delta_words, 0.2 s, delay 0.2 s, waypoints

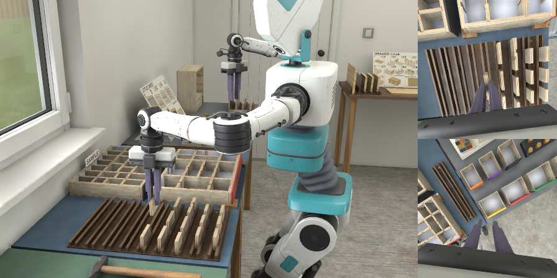R 117 427 1895, 0 100 0, 73 0 68, 30. L -166 576 1140, -1 100 0, 99 1 -13, 9. Base. Camera 666, 0 32 95, 100 0 0

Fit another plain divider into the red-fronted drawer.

R away 1 tipaway 0 L right 10 up 10 away 70 ccw 15 close 9 B500500500
